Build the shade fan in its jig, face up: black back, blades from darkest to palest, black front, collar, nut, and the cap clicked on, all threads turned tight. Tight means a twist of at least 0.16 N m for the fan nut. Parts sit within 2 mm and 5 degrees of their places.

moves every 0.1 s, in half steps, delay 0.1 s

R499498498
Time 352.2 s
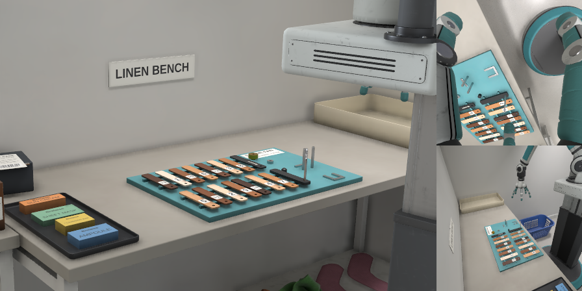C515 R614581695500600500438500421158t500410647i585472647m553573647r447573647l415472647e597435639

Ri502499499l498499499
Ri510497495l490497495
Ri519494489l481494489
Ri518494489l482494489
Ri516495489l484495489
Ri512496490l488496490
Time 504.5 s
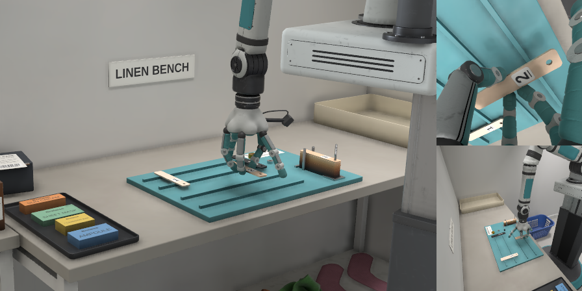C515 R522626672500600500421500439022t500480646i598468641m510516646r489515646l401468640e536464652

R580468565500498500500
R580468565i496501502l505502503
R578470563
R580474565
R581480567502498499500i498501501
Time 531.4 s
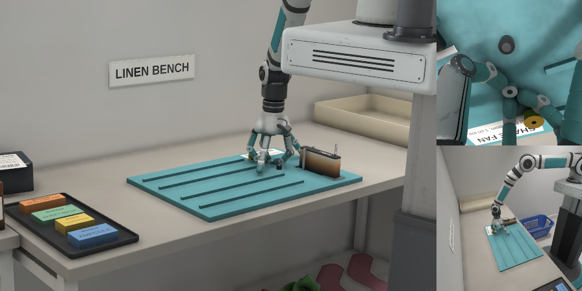C515 R541643732500600500420500560018t500484633i613463629m510514633r490514633l387463629e557498672

Rt500505500m497496500r503496500
Rt500499500m500499500r503496500
Rt500502498m499498498r501499498
Rt500504497i498501502m498496497r501498497l502501502
Rt500506496i494502506m497496497r501498497l506502506
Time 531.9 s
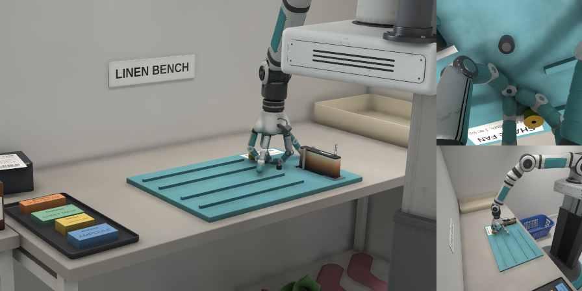C515 R541643732500600500420500560014t500485633i612463630m509512633r492512633l387464629e557498672

R502494499i493502506l507502506
R505472496i493502506r502497498l508502506
R513446490i493502505l507502505
R533430475l504501503
R557430459
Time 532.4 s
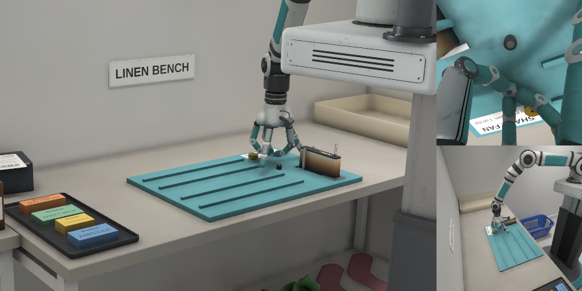C515 R544633729500600500420500560013t500486632i601467639m508512633r491512632l402468641e559487671

R576440447i495502503
R582454440i494502504m498496497l499500499
R586464437
R586468437t500504498i495502503
R586468437
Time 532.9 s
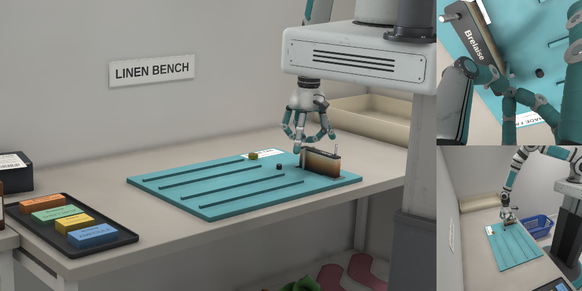C515 R564622715499600500420499560013t500486632i596469642m509512633r491512632l404469642e569471668

R584468441
R566474452
R546482465
R524490482t500504497i499500500
hold
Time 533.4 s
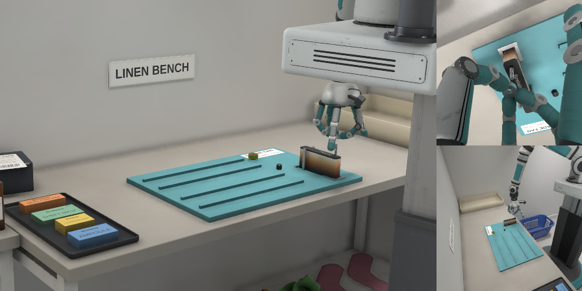C515 R582615703499600500420499560013t500486633i593470644m509512633r492511632l405469643e582459663

Ri498500501r503498498
Ri497501501
R498500497
R494508495
R489516496
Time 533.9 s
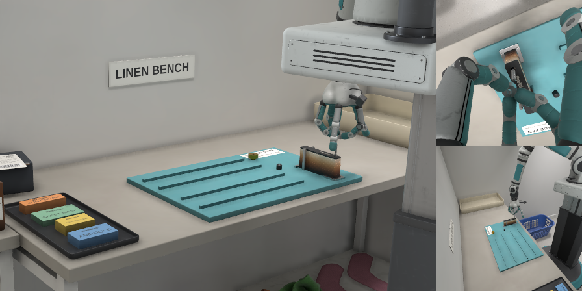C515 R581616703500600500420500560013t500486633i589471645m509512633r492512632l405469643e581459663

R493518498
R497514500
R502510499
R500508497
hold
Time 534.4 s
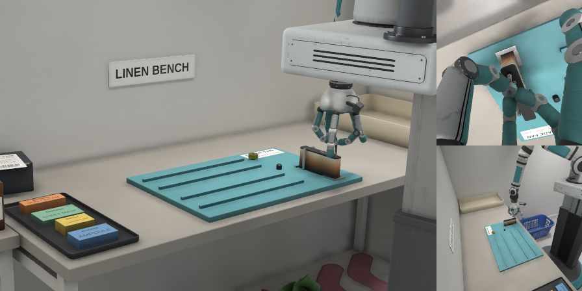C515 R580620703500600500420500560013t500486633i589471645m509512633r492512632l405469643e580463665

R500500497
hold
hold
R500514497
R500528497
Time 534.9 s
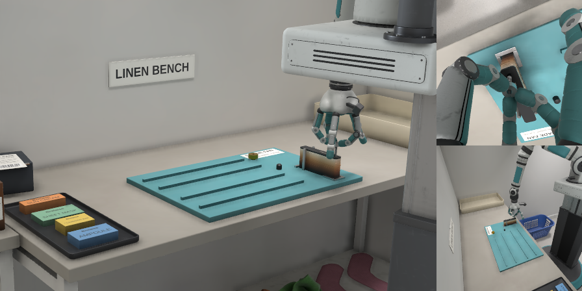C515 R580622702500600500420500560013t500486633i589471645m509512633r492512632l405469643e580464666

R500532500t500504497m497497498r502498499
R500526500
R500514497
R500504497
hold
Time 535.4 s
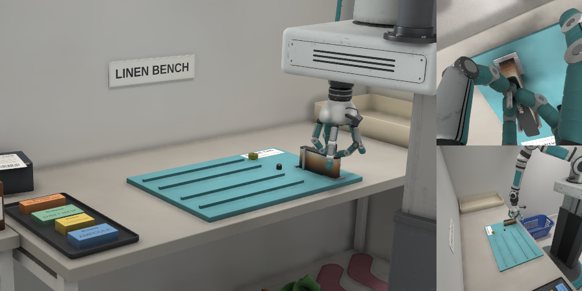C515 R580628703500600500420500560013t500486632i589471645m509513633r492512633l405469643e580469668

hold
Rt500503498m498497498r502498498l496499498
R500500497t500501499m499499499r501499499l499500499
Rt500499500m500501500r500501500l501500500
R502494499l501500501
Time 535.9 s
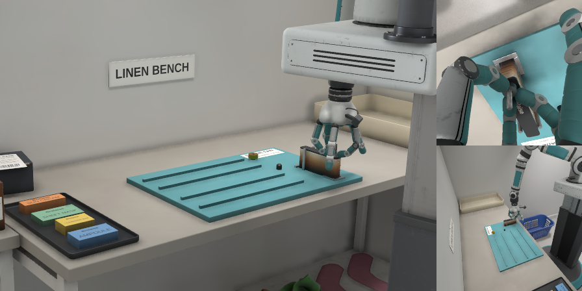C515 R580628702500600500420500560014t500486632i589471645m509513633r492512633l404469643e580469668

R502476499t500499500m501501500r499501500l503501502
R500464497t500499500r499501500
R500472497t500497500i504499498m502502500r498503500l498499499
Rt500494499i511497494m503504499r496505499l491497494
Rt500495500i516495491l490497493
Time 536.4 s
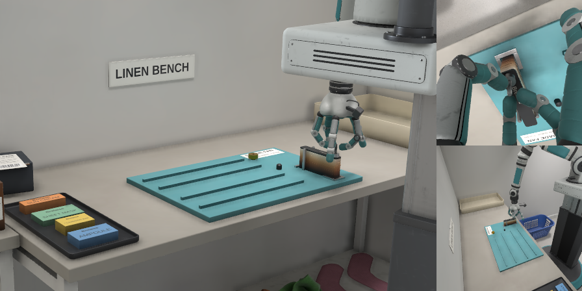C515 R580623702500600500420500560021t500482633i592470643m511515633r490515633l403469642e580465666

Ri515495490r498502500l488496491
Rt500498501l489496491
Rt500491507i501499499m505507507r495506507l494498495
Rt500475514i492502506m517523516r483523516l506502504
Rt500452516i484505510m531542516r469542516l517506511
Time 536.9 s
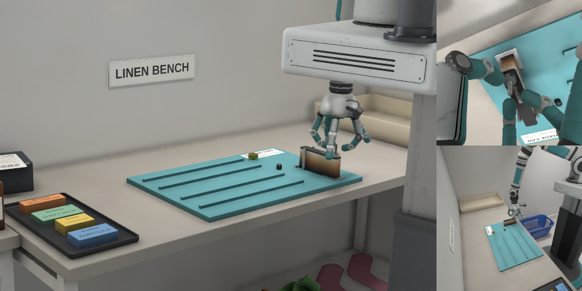C515 R580623703500600500420500560043t500470639i604466636m517524640r483524640l394465635e580465666

Rt500443508i482506510m532544508r468544508l520507511
Rt500459501i486505507m526536499r474536499
Rt500475496l509503504
hold
hold
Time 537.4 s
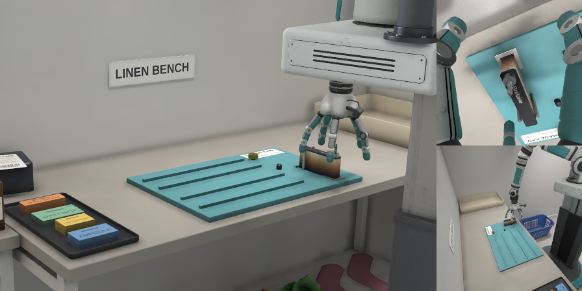C515 R580623703500600500420500560158t500413647i586472646m551571647r449571648l414472646e580465666

hold
hold
R496474501t500505500i498501500m499498500r501499500l502500500
R489450506t500509500i495502500m497496500r503496500l505501500
R466444521t500511500i492502500m495493500r505494500l508502500
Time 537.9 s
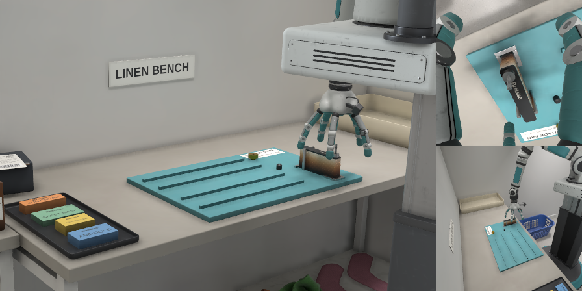C515 R579618703500600500420500560158t500414647i583473647m551571647r449571647l417473647e580461664

R443456538500502500500t500510500i490503500m494492500r506492500l509503500
R430482550t500508500i490503500m494491500r506492499l510503500
R426508554t500506500i490503500m494491500r506492499l510504500
R428520550t500504500i490503500m494491500r506492500l510504500
R434522548t500504500i489504500m494491500r506492500l510504500
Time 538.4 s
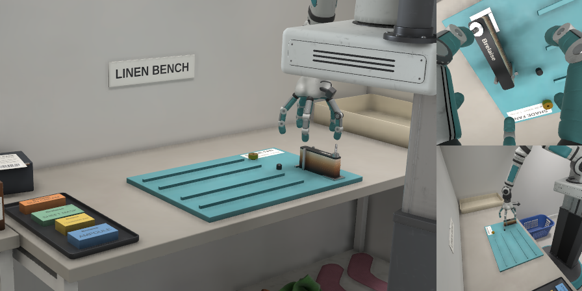C515 R563614715500600499420500560131t500426647i570477647m543559647r457560647l430477647e571462664

R438522544t500505500i489504500m493491500r506491500l510503500
R443520541503502500500t500507500i489504500m493491500r506491500l510503500
R446518538t500508500i489503500m493491500r506491500l511503500
R447518536500502500500t500508500i489503500m493491500r507491500l511503500
R453516534t500508500i489503500m493490500r507490500l511503500
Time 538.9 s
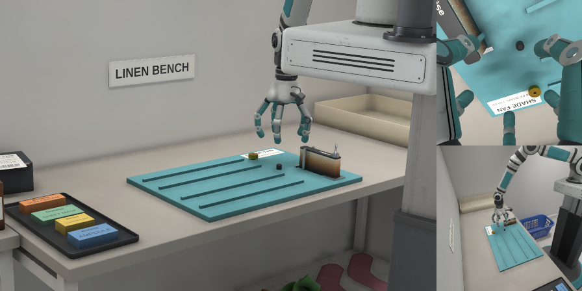C515 R545621728501600500421501561101t500437647i553483647m532545647r467546647l446483647e560477669

R456514531t500509500i489504500m493490500r507490500l511504500
R461514527t500509500i488504500m493490500r507490500l511504500
R465514524t500510500i488504500m493490500r507490500l512504500
R469512521501502502500t500510500i488504500m493490500r507490500l512504500
R472512519t500511500i489504500m493490500r507490500l512504500
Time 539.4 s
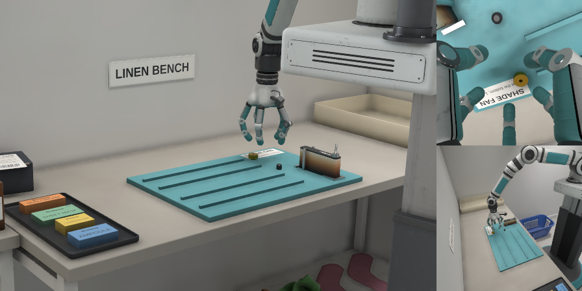C515 R535625736500600499422501562069t500451647i536488647m522531647r477532647l463488647e555488670

R477512515t500511500i488504500m493490500r507490500l512504500
R481512512t500511500i494502500m496495500r504495500l506502500
R484510509t500511500i495502500m497496500r504495500l506502500
R489508506t500511499l503501499
R495508504t500501500i496501499m498497499r502497499l504501499
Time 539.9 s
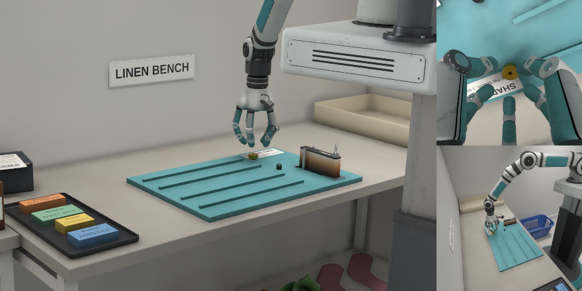C515 R529629740500600500422500562042t500468647i526492647m516522647r484523647l474492647e553495671

R497506502t500504499i492502497m495493497r505493497l508503497
Rt500502501i499500500m500500499r500499500l501500500
R500500497500502500500t500505500m501501500
Rt500502500i503499501r498502501
Rt500503500
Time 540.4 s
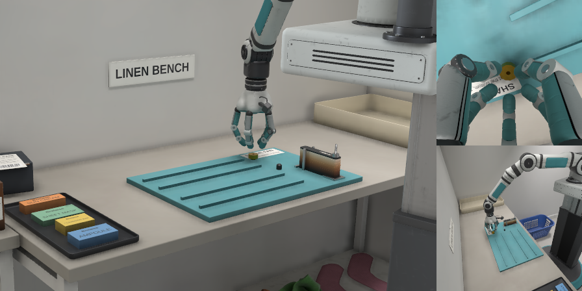C515 R529630740500600500422500563036t500472647i524492647m515521646r485520647l476492647e552496671

R502500499i501500500r500501500
R502512499
R503526498
R503528498
R502524499
R500520500
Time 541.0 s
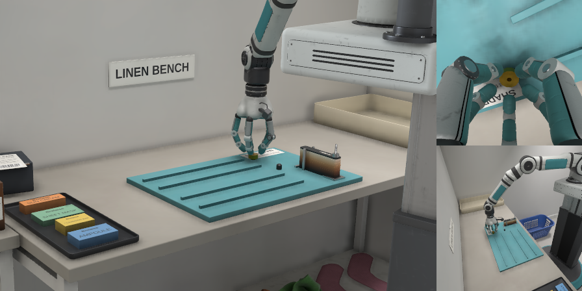C515 R529635740500600499422500563036t500474647i524492647m515521646r485521647l476492647e553502671

R502518496
R502508499
R502502499
hold
hold
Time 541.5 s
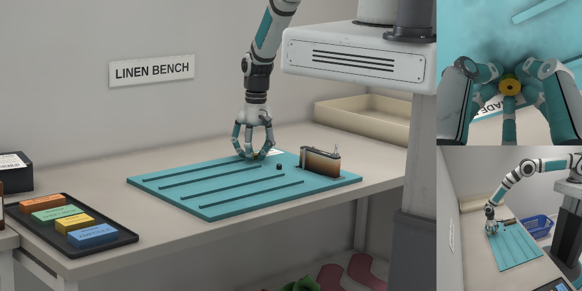C515 R529639741500600500422500563036t500474647i524492647m515521646r485521647l476492647e553505671

Rt500502500i498500500m499499500r501499500l502501500
Rt500506500i495501500m498497500r503496500l505502500
hold
Rt500506500i495502500m497497500r503496500l505502500
Rt500506500i495502500m497496500r503496500l505502500
Rt500506500i495502500r503496500l505502500
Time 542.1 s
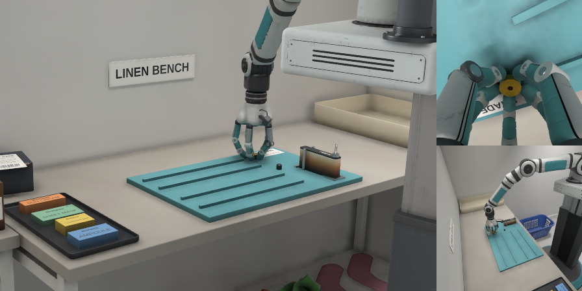C515 R529639741500600500422500563026t500481647i519494647m513518647r488517647l481494647e553505671

Rt500500499i499500499m501500500r500499499l505502499
Rt500504498i495502497m498497498r503496497l504501498
Rt500507495i491503494m495492495r506491494l508502495
Rt500509496i489504495m493491495r507490495l509502495
R502494496502498499500
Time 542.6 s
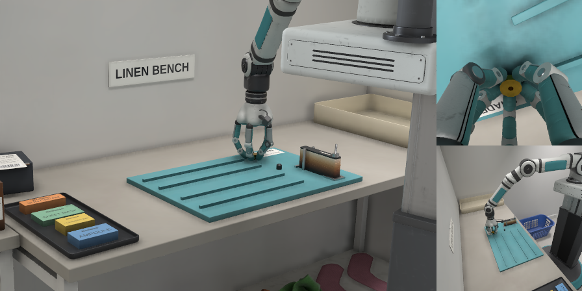C515 R529639741500600500422500563023t500482647i518494647m512517646r488517647l483495646e553505671

R510476490502492499500
R524456482500486500500
R547444466501478502500i490504495
R567446449500472500500
R578450438500468500500
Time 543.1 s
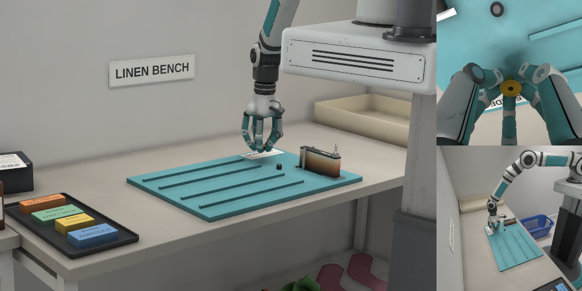C515 R539629734500600501413500550023t500482647i518494647m512517646r488516647l483495647e557487671

R582456435500468500500
R581460438499468498500
R581462438499468498500
R583462437497470500500
R582460435497470500500
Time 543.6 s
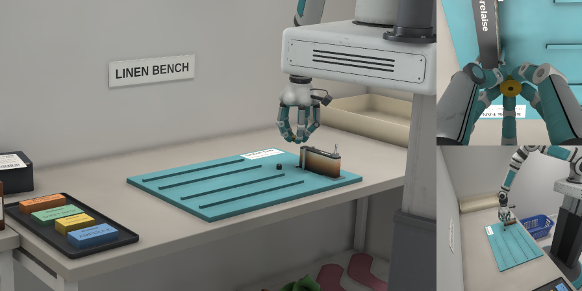C515 R561618717500600501402500521023t500482647i518494647m512517646r488516647l483495647e569467666

R580460437500468500500
R578462441500470500500
R564470452499478498500r508492495
R543478464499486498500
R521488481
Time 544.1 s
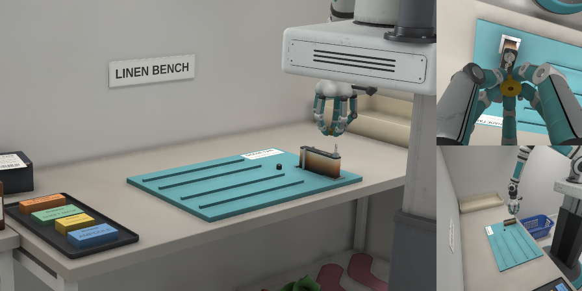C515 R579610703500600500400500498023t500482647i518494647m512517646r488517647l483495647e580454660

hold
hold
hold
R502514499
R504528499
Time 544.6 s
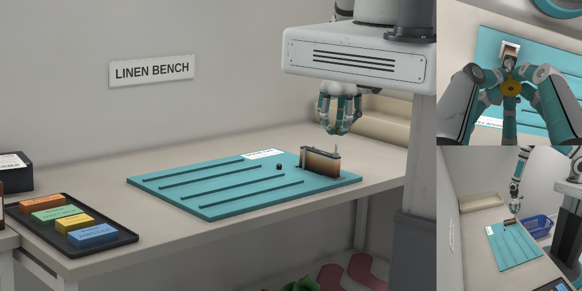C515 R580610703500600500400500498023t500482647i518494647m512517646r489517647l483495647e580455661

R504530499
R500522500
R499516498
R500510497
hold
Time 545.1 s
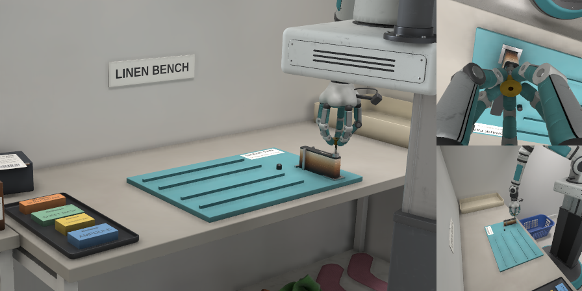C515 R580617703500600500400500498023t500482647i518494647m512517647r489517647l483495647e581460664

R502500499
hold
R500498497t500507497i490505495m493492495r507491494l509500496
hold
hold
R500506497
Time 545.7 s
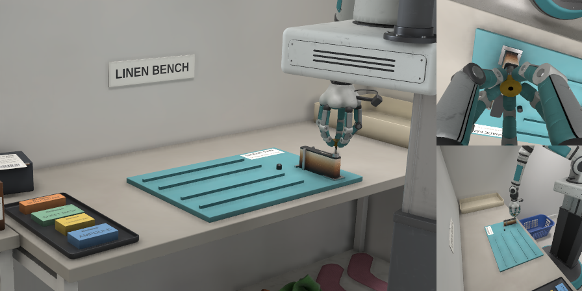C515 R581617703500600500400500498023t500482647i518494647m512517646r488516647l483495647e581460664

R500516497
R500518497
R502516499
R500508497
R500500497500506500500l508502496
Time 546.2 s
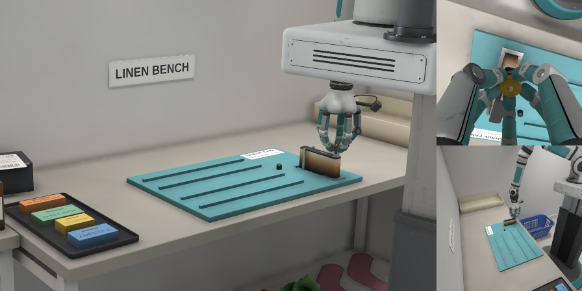C515 R581621703500600500400500498023t500482647i518494647m512517646r488516647l484494647e581463666

R500500497500544500500
R500500497500582500500
R499500498502600499500
R500500500502604499500
R500500500501604502500
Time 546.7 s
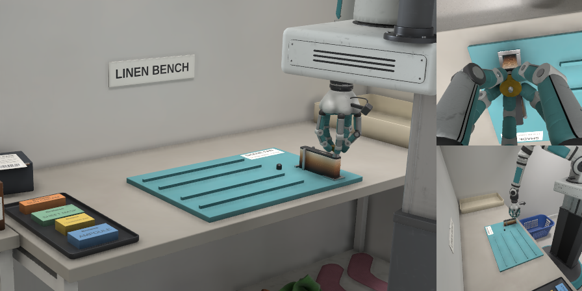C515 R581621702500600500412500547023t500482647i518494647m512517646r489516647l483495647e580464666

R500500500501604502500
R500500500500604500500
R500500500500604500500
R501500502500604500500
R501500502500604500500
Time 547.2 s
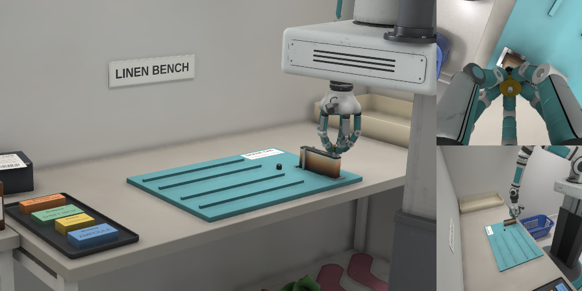C515 R581621702500600500499500600023t500482647i518494647m512516646r489516647l483495647e581464666

R498500501502604499500
R498500501502606499500
R500500500500604500500
R501500502500604500500
R501500502502604499500i491506494r507492495l509500495
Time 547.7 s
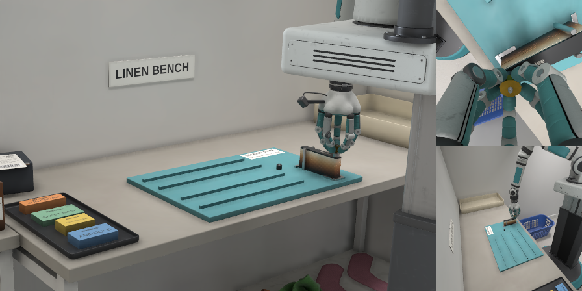C515 R580621702500600499576500565023t500482647i518494647m512516646r488516647l483495647e581464666

R502500499502604499500
R502500499500604500500
R502498499500604500500
R500498497502604499500
R500500497502604499500
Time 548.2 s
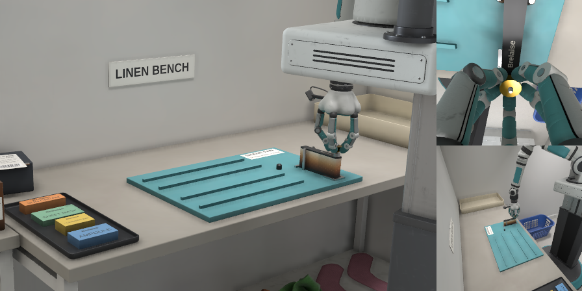C515 R580621703500600499593500463023t500482647i518494646m512517646r488516647l483495646e581464666

R500498497500604500500
R502498496500604500500
R503498498500598500500
R500498497500564500500
R500498497500524500500
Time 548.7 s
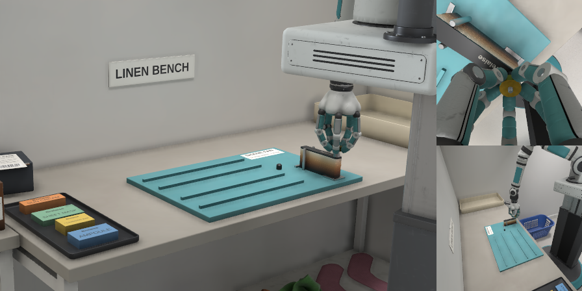C515 R580621703499600500527500404023t500482647i518494646m512517646r488516647l483495646e581464666

hold
hold
R500500497t500504498i495503497m496496497r504496497l505500498
Rt500501500i499500500m500499500r500499500l501500500
R500498497t500499500i501500500m501500500r500501500l499500500
R499496496500494500500t500499500i501500500m501501500
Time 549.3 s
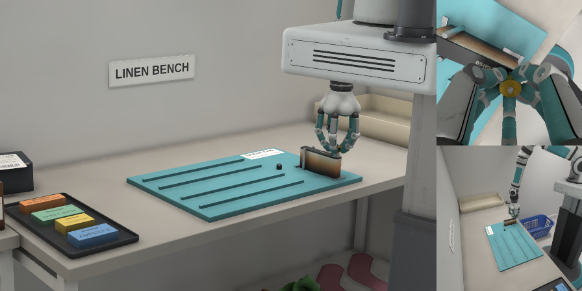C515 R580621703499600500522500403024t500482648i518494647m512517646r487517647l482495647e581464666

R498498497500458500500t500499500r500501500l499499500
R499498498502418499500t500499500i501500500m501501500r500501500
R500498497502398499500t500496500i504499500m503504500r497504500l496498500
R500498497500394500500t500495499i505498500m503504500r498503500
R500498497500396500500i504499500m502503500r499502500l496499500
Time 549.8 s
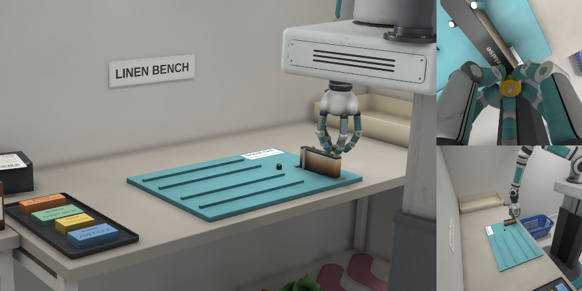C515 R580621702500600500581500441033t500477647i522493647m515521647r486520647l479493646e580464666

R502498499500396500500i501500500m501500500
R502498499500394500500m499498500r500499500
R500498497500396500500i499500500
R500498497500396500500
R500498497500394500500
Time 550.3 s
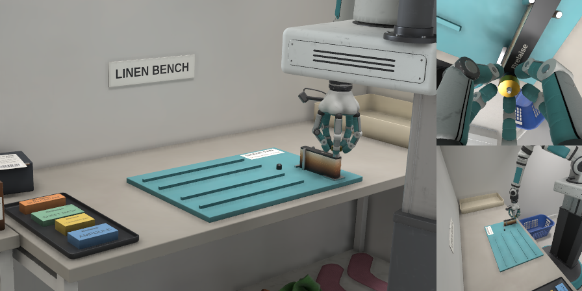C515 R580621702500600500594500535034t500475647i523493647m515520647r485520647l477492647e580463666

R500498497498394501500
R500498497498396501500
R500498500500396500500
R502498499501396502500
R500498497501396502500
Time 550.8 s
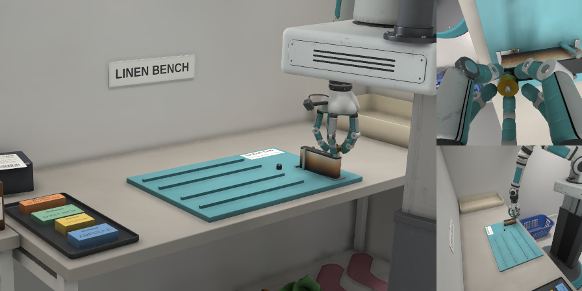C515 R580621703500600500522500597033t500475647i523492647m515520647r485520647l477492647e580464666

R500498497500396500500
R499498498500394500500
R500498497500394500500
R500498497502396499500
R500498497502396499500
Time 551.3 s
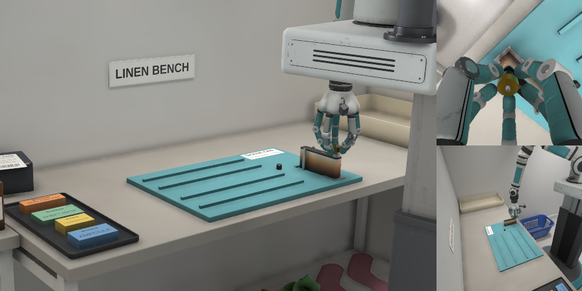C515 R580621702500600500431500572033t500475647i523492647m515520647r485520647l477492647e580463666

R500498497500396500500
R502498499500394500500
R502498499500394500500
R500498497500396500500
R500498497500396500500
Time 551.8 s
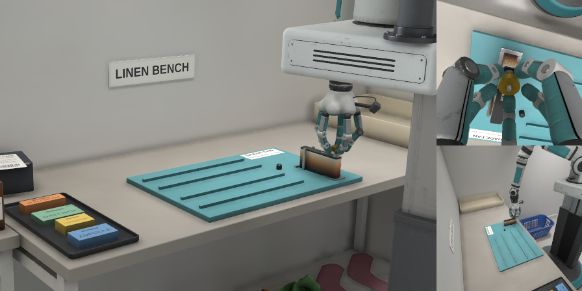C515 R580621702500600500400500492033t500475647i523492647m515520647r485520647l477492647e580463666

R500498497500396500500
R499498498500396500500
R499498498501396502500
R502498499501396502500
R503498498500422500500
